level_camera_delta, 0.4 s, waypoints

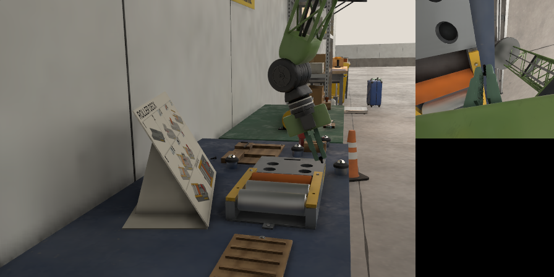R 288 290 1057, 32 93 -17, 93 -35 -13, 9. Base. Camera 384, -1 21 98, 100 3 0

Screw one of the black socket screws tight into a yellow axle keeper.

R469501413462517529497 B500500500
